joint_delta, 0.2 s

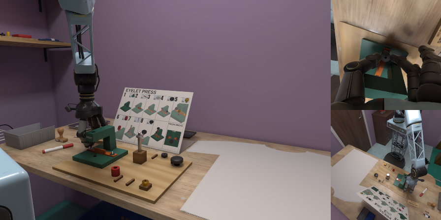R joints -38 63 16 74 -20 46 31, 610 600 76, 0 0 -100, 88 48 0, 22, tips 0 -24 175, 30 95 177, 0 21 177, -30 94 176. Torso joints 695. Base. Camera 140 -244 405, 73 65 -21, 66 -75 0

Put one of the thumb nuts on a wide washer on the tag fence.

R499505499498499496501485t500509497i500500500m500486495r500500500 B500500500
